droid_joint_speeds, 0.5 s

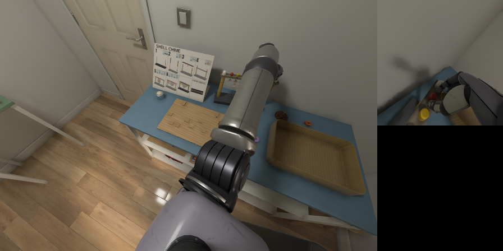R joints 158 71 -69 37 138 51 -79, 63 -817 1032, 7 -28 -96, -92 -39 5, 13, tips 12 22 105, 13 57 105, 6 37 62, -9 34 55. Torso joints 832. Base. Head -55 58. Camera 89 -61 1490, 30 -43 -85, -82 -57 0

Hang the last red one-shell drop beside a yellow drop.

[-0.27, -0.69, -0.43, 1.43, 0.04, -1.19, 0.82, 0.85, 0.000, 0.000, 0.000, 0.000, 0.000, 0.000, 0.000, -0.002, 0.002, 0.000, 0.000, 0.000, 0.000, 0.000, 0.000, 0.000, 0.00, 0.00]
